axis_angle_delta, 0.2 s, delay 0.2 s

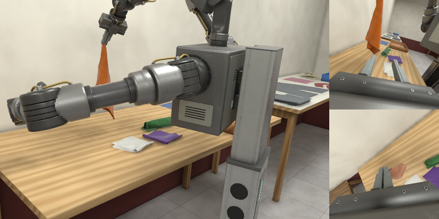R 576 -29 1239, 56 -13 -82, -56 -78 -26, 2. L 535 208 1006, -12 -99 -7, -99 12 0, 46. Base. Camera -280 1061 1346, 42 -86 -28, -89 -46 7

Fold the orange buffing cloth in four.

right position: 0.6 -0.5 -0.1; rotation: -0.73 -0.60 0.32 14.0; gripper: 0.5
left position: 0.0 0.0 0.0
base: 0.0 0.0 0.0
